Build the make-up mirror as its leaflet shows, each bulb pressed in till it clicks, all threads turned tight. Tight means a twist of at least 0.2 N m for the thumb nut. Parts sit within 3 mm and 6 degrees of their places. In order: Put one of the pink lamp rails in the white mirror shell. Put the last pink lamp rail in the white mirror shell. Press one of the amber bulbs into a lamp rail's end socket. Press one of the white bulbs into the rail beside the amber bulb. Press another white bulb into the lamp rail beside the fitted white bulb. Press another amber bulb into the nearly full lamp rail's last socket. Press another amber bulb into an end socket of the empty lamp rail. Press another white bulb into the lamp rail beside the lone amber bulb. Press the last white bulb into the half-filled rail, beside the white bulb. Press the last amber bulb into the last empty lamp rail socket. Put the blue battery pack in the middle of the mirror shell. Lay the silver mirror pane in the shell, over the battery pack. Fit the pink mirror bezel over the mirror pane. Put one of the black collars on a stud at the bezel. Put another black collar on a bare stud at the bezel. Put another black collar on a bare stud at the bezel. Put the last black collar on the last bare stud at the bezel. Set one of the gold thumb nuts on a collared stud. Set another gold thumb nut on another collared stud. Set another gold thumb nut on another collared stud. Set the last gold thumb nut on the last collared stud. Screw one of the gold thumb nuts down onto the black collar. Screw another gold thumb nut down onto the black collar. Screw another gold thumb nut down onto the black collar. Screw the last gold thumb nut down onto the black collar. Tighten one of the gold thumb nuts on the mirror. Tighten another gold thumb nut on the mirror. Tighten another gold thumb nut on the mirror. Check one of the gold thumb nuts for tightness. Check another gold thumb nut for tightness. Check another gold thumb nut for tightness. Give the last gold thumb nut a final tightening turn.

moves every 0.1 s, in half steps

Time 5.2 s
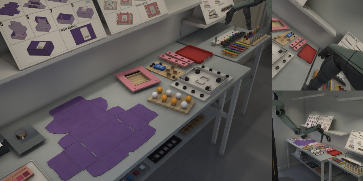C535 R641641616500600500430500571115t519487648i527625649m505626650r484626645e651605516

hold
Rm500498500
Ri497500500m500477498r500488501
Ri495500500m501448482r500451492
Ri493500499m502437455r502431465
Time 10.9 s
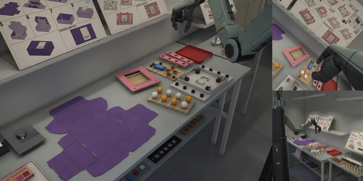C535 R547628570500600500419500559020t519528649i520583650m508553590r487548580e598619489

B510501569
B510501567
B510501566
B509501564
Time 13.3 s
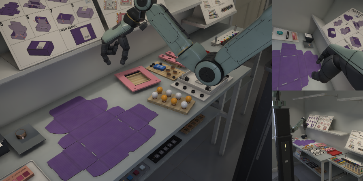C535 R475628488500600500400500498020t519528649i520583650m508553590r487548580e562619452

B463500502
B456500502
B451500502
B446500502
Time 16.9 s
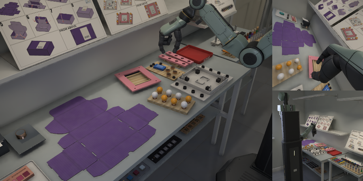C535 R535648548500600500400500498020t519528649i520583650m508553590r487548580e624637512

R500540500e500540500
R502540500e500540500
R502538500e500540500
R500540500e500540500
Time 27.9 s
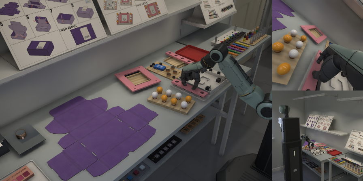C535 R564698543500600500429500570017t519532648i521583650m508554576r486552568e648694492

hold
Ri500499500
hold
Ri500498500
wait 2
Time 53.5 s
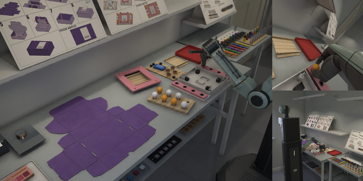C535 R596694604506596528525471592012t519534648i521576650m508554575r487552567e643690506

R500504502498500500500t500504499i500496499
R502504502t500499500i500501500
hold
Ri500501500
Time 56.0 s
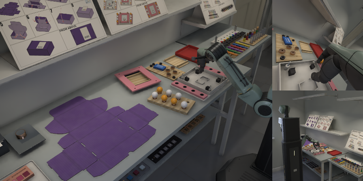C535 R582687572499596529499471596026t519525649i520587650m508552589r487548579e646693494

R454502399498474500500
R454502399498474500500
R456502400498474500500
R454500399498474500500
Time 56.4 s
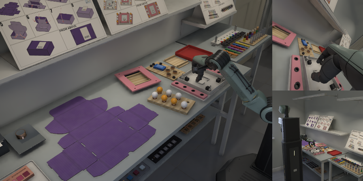C535 R572687550494596528481471594026t519525649i520587650m508552589r487548579e649695486

R454502399498474500500
R454502399498474500500
R454502399498474500500
R454500399498474500500
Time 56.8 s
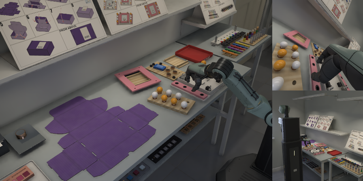C535 R562687528489596527463471588026t519525649i520587650m508552589r487548579e650695481

R454500401498474500500
R455502404498474500500
R460502413498476502500
R468500433498482502500
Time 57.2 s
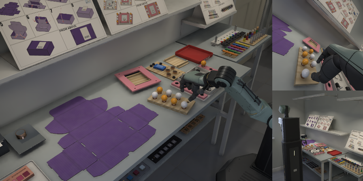C535 R554687508485596525448471580026t519525649i520587650m508552589r487548579e648695477

R480500457498488500500
R490500480
hold
hold
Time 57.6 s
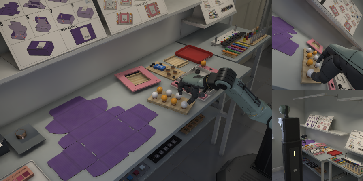C535 R552687504484596524445472579026t519525649i520587650m508552589r487548579e647695475

hold
hold
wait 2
R500512500
R500526502
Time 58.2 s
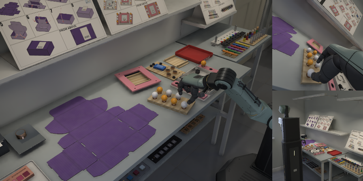C535 R552688504484596523445472579026t519525649i520587650m508552589r487548579e648695475

R500536502
R500536500
R500532498
R500522500
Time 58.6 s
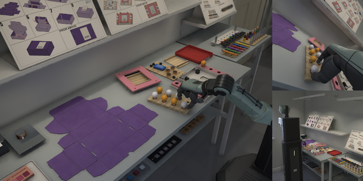C535 R552695504484596523445472579026t519525649i520587650m508552589r487548579e652696476

R502512500
hold
hold
hold
Rt500505500i500496500
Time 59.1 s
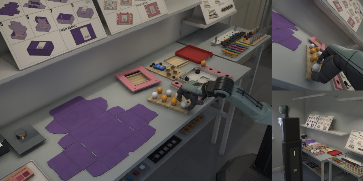C535 R552697504484596523445472579025t519525649i520587650m508552589r487548579e654696476

Rt500506500i500495500
Rt500506500i500495500
Rt500505500i500495500
Rt500505500i500495500
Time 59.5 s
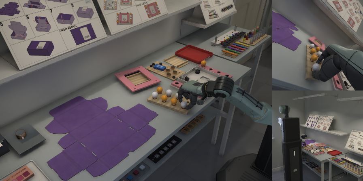C535 R552697504484596523445472579015t519533649i520581650m508552589r487548579e654696476

Rt500505500i500494500
Rt501505499i501495499
Rt501515496i502485496m500500497r500500498
Rt503525492i504476492m500500496r500500496
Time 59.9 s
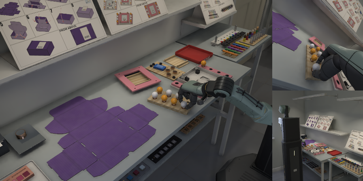C535 R552697504484596523445472579012t519535649i520579650m508553588r487549578e654696476

Rt503528490i504473490
R500492500t504529490i505472490m500500496r500500497
R500480500m500500496r500500497
R504466509498502500500m500500496r500500497
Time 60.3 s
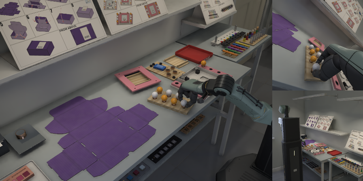C535 R552694504484596523445472579010t519536649i521578650m508553583r487549574e652696476

R514458523498506500500t504528490m500500496r500501497
R528464546500512500500m500500496r500501497
R543482572500520500500
R554498588500526500500m500501497r500501497
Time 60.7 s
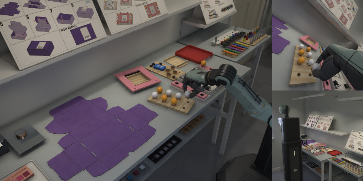C535 R559688516487596524455473585010t518536649i522578650m508553578r487550570e650696478

R556502592502526500500
R556500592502526500500
R556500592500528498500r500501499
R557500595500528498500
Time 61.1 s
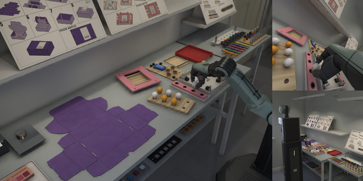C535 R571688537492596525472473592011t518536649i522578650m508554576r487551568e653696481

R557500595502526498500
R557500593502526498500
R556500592502528498500t506528491m500500499
R555500594502528500500
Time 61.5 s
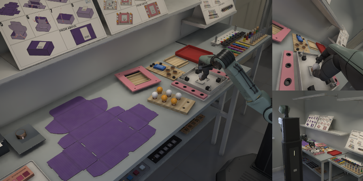C535 R584688558497596526491473596011t519536649i522578650m508554576r487551568e653696486

R555500594502528500500
R557498595502528498500
R557500595502526498500
R554500592502526498500
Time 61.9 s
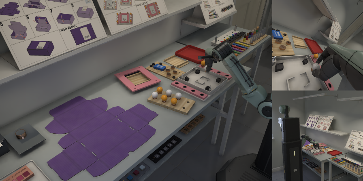C535 R596688579503596526510474596011t519536649i522578650m508554575r487551568e650694493

R552500588502526498500
R544498576502522498500
R534498557502516500500
R520500534502510500500
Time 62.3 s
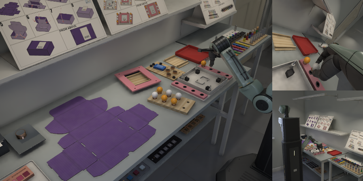C535 R605688593506596526524474593011t519536649i522578650m508554575r487551568e648692501

hold
hold
R500498500502500498500
hold
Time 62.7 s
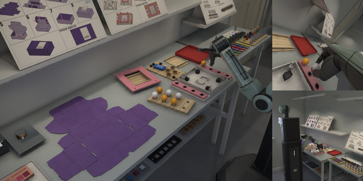C535 R605688594507596527525472593011t519536649i522578650m508554575r487551568e648692501

R500500500
hold
Rt506528490
hold
hold
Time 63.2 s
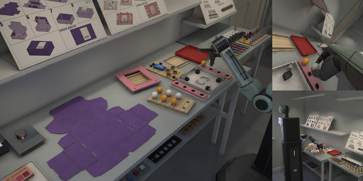C535 R605688594507596527525472593011t520536649i522578650m508554575r487551568e648692501

R501512496502500500500
R501524494
R501528496502500502500
R500522498
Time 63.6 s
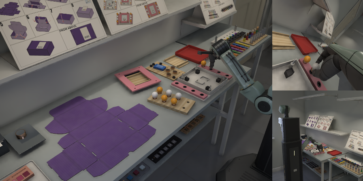C535 R605692594507596528525471592011t520536649i522578650m508554575r487551568e650693499

R500514498
hold
hold
hold
R500502500
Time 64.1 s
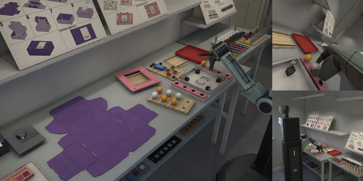C535 R605694593506596528525471592011t520536649i522578650m508554575r487551568e651694498

R500506500
R500510500
R500510500
R500514500
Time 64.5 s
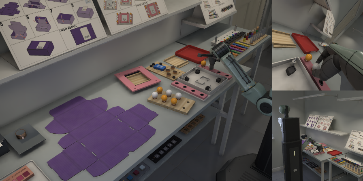C535 R605695594506596528525471592011t520536649i521578650m508554575r487551568e651694497

R500518500
R500520500
R500524500
R498524502t502527491
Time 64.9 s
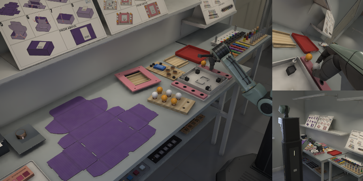C535 R605695593506595529525470592010t520537648i521579650m508554575r487551568e652694497

R498502502500500500500
R500502502498500500500
hold
hold
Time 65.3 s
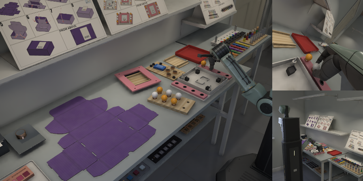C535 R605695593506596529526470592011t519536649i521578650m508554575r487551568e652694497

hold
hold
R500500500500500500500
Rt504528490
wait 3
R500502502t502516496i502484496
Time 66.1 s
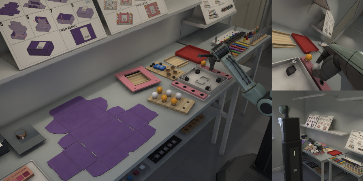C535 R605695593506595529526470592011t519536649i521578650m508554575r487551568e652694497

R500504502498500500500t500502500i500498500
R500504500496500497500t500499500i500501500
hold
Ri500500499
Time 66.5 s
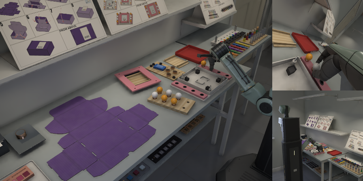C535 R605695593507596528525471592014t519534649i521581650m508554575r487551568e651694497

Rt500499500i500500499
Rt500496500i500504500
Rt500490499i499508500m500499506r500498505
Rt501492500m500499507r500497508
Ri499502500m500501508r500497508
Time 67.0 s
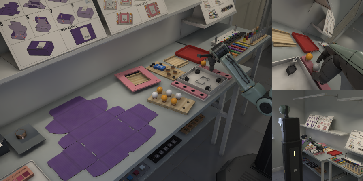C535 R605696593507596528525471592025t519527648i520588650m508553580r487549572e651694497

Rm500500507r500499506
Rm500499506r500500504
Rm500499504
hold
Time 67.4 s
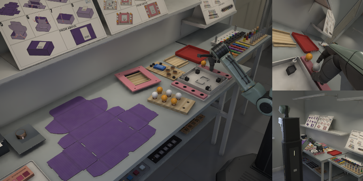C535 R605695594507596528525471592024t519526649i520587650m508552589r487548579e651694497

hold
Rm500500501r500500501
R500492500
R500476500
R492462490500496500500
R477458473500492500500
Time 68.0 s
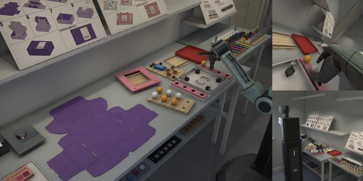C535 R605691593507596528524471593025t520525649i520587650m508552589r487548580e650693499

R458468451500486500500
R444484432500480500500t500501500
R436496422500478500500
R434500420498478500500
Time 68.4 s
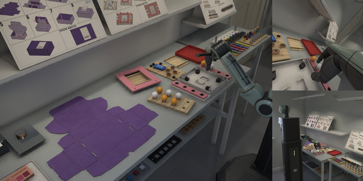C535 R593686579503596529511471595025t520526649i520587650m508552589r487548580e648694494

R434502420498478500500
R434502420498476500500
R432502418498476500500
R432500418498476502500
